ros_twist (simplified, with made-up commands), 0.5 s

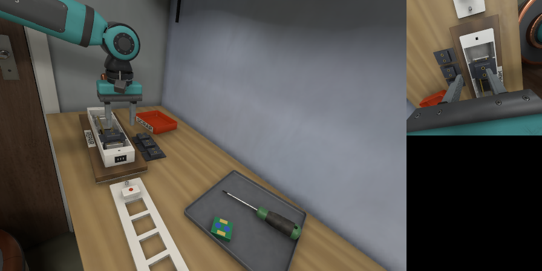R 601 123 123, 0 0 -100, -98 -20 0, 53. Camera 584 -435 389, 43 78 -45, 90 -39 19

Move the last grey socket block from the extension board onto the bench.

twist: {linear: {x: -0.019, y: 0.003, z: -0.016}, angular: {x: 0.00, y: 0.00, z: 0.00}}
gripper: {position: 0.053}
